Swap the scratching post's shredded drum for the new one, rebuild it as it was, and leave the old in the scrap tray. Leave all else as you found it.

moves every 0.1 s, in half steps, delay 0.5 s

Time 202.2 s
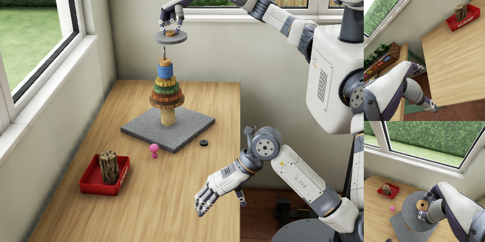C531 R483639648494588453401500513017t515526624i515569625m507545562r490542556l478542551e577636702 L520698478500600500599500510096t515512623i521394624m504394625r487393622l472396602e605697450

hold
hold
R500504500
R501508498
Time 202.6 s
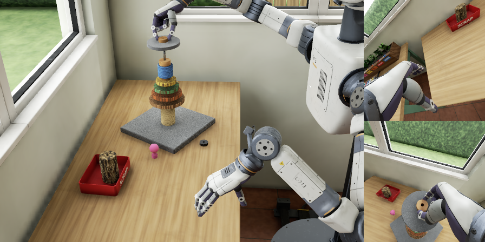C531 R478641643494588453401500513017t515526624i515569625m507545562r490542556l478542551e571635700 L520698479500600500599500510096t515512623i521394624m504394625r487393622l472396602e605697450

R503510499
R502508501
R500510500
R500512500
hold
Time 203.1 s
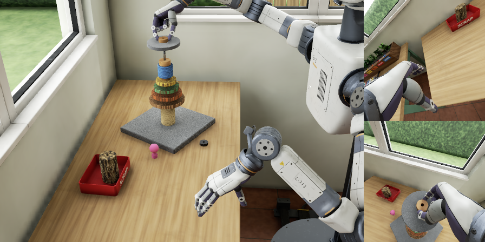C531 R478642643494588453401500513017t515526624i515569625m507545562r490542556l478542551e571635700 L520698479500600500599500510096t515512623i521394624m504394625r487393622l472396602e605697450

hold
hold
R500516500
R500532500
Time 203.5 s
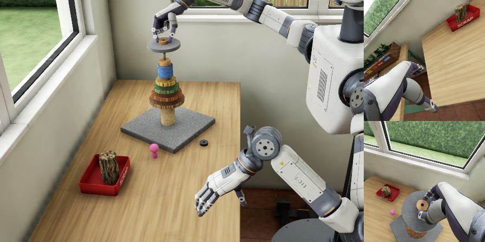C531 R478644643494588453401500513017t515526624i515569625m507545562r490542556l478542551e572636700 L520698479500600500599500510096t515512623i521394624m504394625r487393622l472396602e605697450

R500550500
R502552501t502518495i503482495
R502546501t500506499i501494499
R500532500t500499500i500501500
Rt500497500i500503500
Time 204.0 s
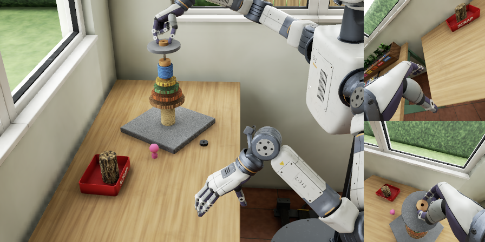C531 R478645643494588453401500513017t515526624i515569625m507545562r490542556l478542551e572636700 L520698478500600500599500510096t515512623i521394624m504394625r487393622l472396602e605697450

Rt501495500i500505500
R500500500t500491500i500508500m500499505r500500503l501498503
Rt500493500i500506500m500498507r500499504l501497504
Rt500496500i500502500m500499508r500498507l500499504
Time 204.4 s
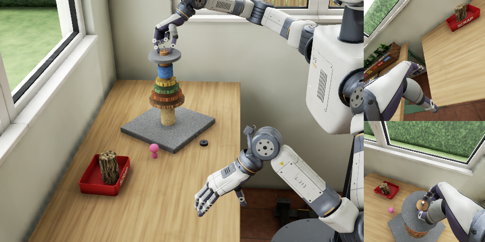C531 R478654643494588453401500513017t515525624i515570625m507545562r490542556l478542551e575639702 L520698479500600500599500510096t515512623i521394624m504394625r487393622l472396602e605697450

R501492505m500500506r500500504l500499502
R502476513m500500505r500500504l501498503
R512464526t500504500i500498500r500499504l501499504
R531462537504498500500t501510499i501493499m499500500r500499502l501500503
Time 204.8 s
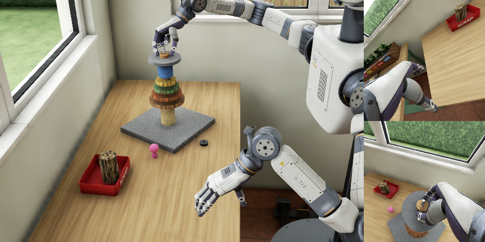C531 R478657643494588453401500513025t515520624i515575625m507545563r490542556l478542551e575640702 L520698478500600500599500510096t515512623i521394624m504394625r487393622l472396602e605697450

R555474521509494501500t500504500i500496500m500500501r500500502l500501502
R577488476513488501500t500498500i500501500m500500501r500500501
R587510436518482501500
R586528419521482501500
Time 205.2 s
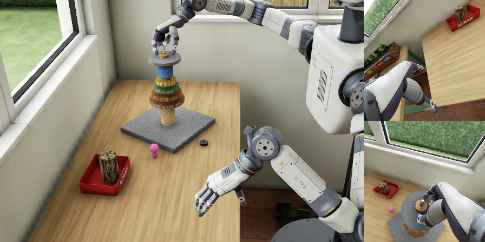C531 R478655644494588453401500513030t515516624i515578625m507544572r490541563l478539556e575639702 L520698479500600500599500510096t515512623i521394624m504394625r487393622l472396602e605697450

R579548419521482501500
R570564423519480500500
R556582429519480500500e497502498
R542594434519480500500
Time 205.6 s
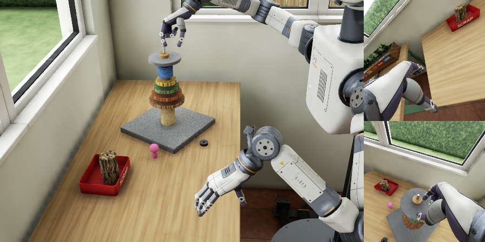C531 R488650647495590457400498509023t515521624i515574625m506543574r490540566l478539559e581639705 L520698479500600500599500510096t515512623i521394624m504394625r487393622l472396602e605697450

R529604443518482501500
R519610449518482501500
R511612455516484500500
R507616457516484500500
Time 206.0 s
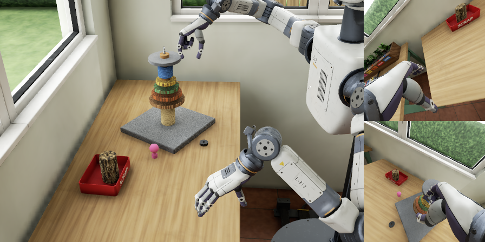C531 R504658633498595470400497497027t515517624i515576625m506544574r490540566l478539559e584640706 L520698478500600500599500510096t515512623i521394624m504394625r487393622l472396602e605697450

R506616459515486502500
R507618460515486502500e451532473
R505612464515486502500e452534471
R504602470513488501500e456532472
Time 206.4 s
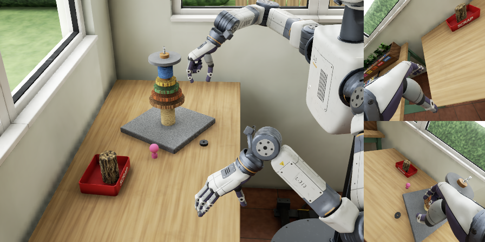C531 R510677622500598482401497484027t515517624i515576625m506544574r490540566l478539559e580642704 L520698478500600500599500510096t515512623i521394624m504394625r487393622l472396602e605697450

R503586479511490502500
R503564488
R501538494
R501516498
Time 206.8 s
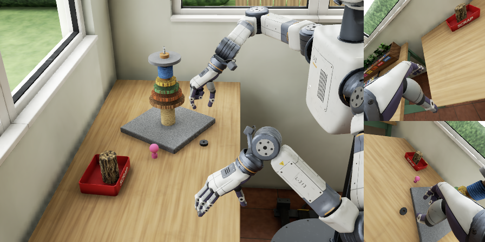C531 R512700614501600493404499474027t515517624i515576625m506544574r490540566l478539559e571648700 L520698479500600500599500510096t515512623i521394624m504394625r487393622l472396602e605697450

hold
hold
hold
hold
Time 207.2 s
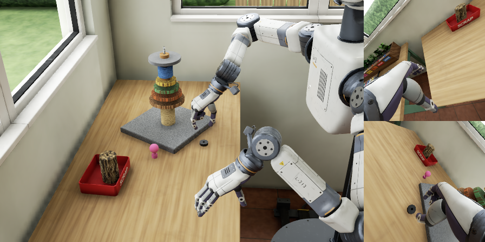C531 R513718609500600500406500467027t515517624i515576625m506544574r490540566l478539559e564654695 L520698478500600500599500510096t515512623i521394624m504394625r487393622l472396602e605697450

Rt500499501i500501501
Rt500493501i502508502m499501511
Rt500483502i504516502m498509532
Rt500478500i505523499m499538547
Rt500478498i506521498m501559538
Rt500486497i505513498m502553519
Rm502526503
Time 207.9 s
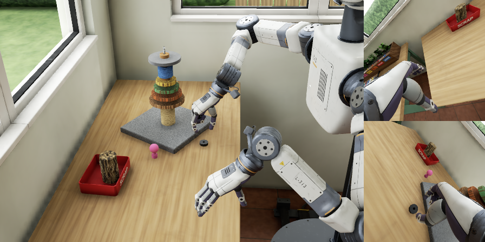C531 R513720609500600500406500467028t515517624i515577625m506544574r490540566l478539559e564655695 L520698479500600500599500510096t515512623i521394624m504394625r487393622l472396602e605697450

Ri502501500m500510499
hold
R500510500t500511501i500488500m500489499
R500524500i500488501m500488500
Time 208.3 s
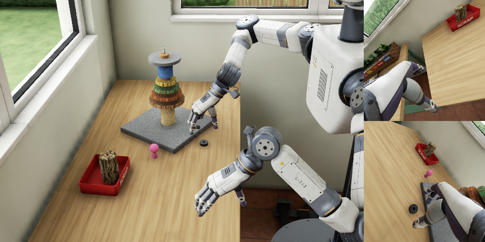C531 R513720609500600500406500467067t515498626i519596626m504563616r490540566l478539559e564655695 L520698479500600500599500510096t515512623i521394624m504394625r487393622l472396602e605697450

R500544500t500514501i500488500m500488500
R500558500t500512500i500489500m500487500
R500560500t500512500i500489500m500488500
R502550501t500513500i500489500m500488500
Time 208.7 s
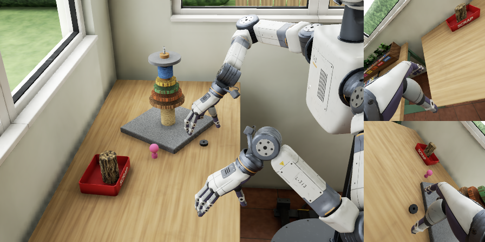C531 R513720609500600500406500467096t515488623i524605625m506605625r490540566l478539559e564655695 L520698479500600500599500510096t515512623i521394624m504394625r487393622l472396602e605697450

R502534501t500511500i500489500m500488500
R500518500t500510500i500488500m500488500
Rt500509500i500488500m500489500
Rt500509500i500494500m500495500
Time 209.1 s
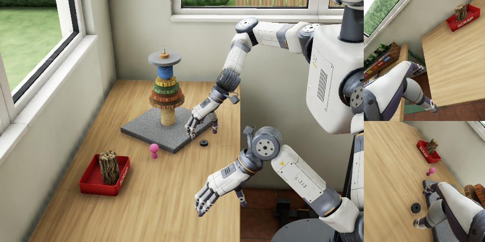C531 R513727609500600500406500467071t515503625i524589626m506590625r490540566l478539559e564658694 L520698479500600500599500510096t515512623i521394624m504394625r487393622l472396602e605697450

Rt500499500m500499500
Rt501511497i499492498m500493498r500500499l501500499
Rt502524493i498486496m500486496r500500497l501500497
R500498500t503532489i498482495m499483494
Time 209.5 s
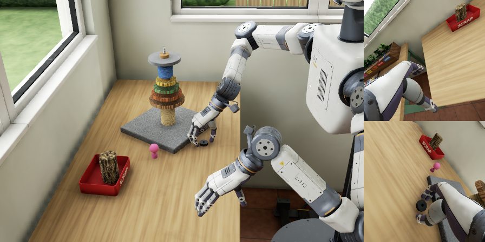C531 R513734609500600500406500467045t515516625i524577626m506576625r490540566l478539559e563661693 L520698479500600500599500510096t515512623i521394624m504394625r487393622l472396602e605697450

R500490500t503528490i498484495m499487495r500500497
R500476500t502522493i499487496m500491496r500500497l501500498
R499452502t501513497i499491498m501495498l501501498
R496432502500498500500t500509498i499493498m501496499r500500497l500501498e503464511
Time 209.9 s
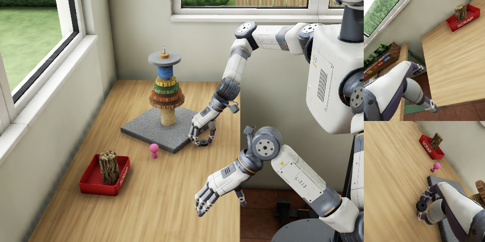C531 R513734609500600500406500467030t515523624i524567625m506568625r490540566l478539559e563662693 L520698479500600500599500510096t515512623i521394624m504394625r487393622l472396602e605697450

R487410506500488500500t500507499i499495499m500498500r500500497l500500498
R479398508500476500500t500505499i499496499m500499500l500500498
R471390513500466500500t500504499r500501498l500501498
R467390515500462500500t500503499i500497499r500502500l500501500
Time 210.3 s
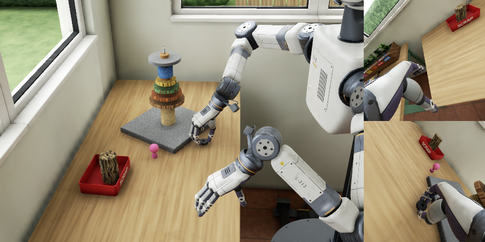C531 R513733609500600500406500467024t516526624i524566625m505564624r490540562l479539556e563661693 L520698479500600500599500510096t515512623i521394624m504394625r487393622l472396602e605697450

R462390517500460500500l500500501
R462388517498458499500t500505499
R463390515498460499500t500509499i499496499m500498499
R465390516500460500500t501512498i499494499m500496499r500501499l500501499e488464493 Le499500502
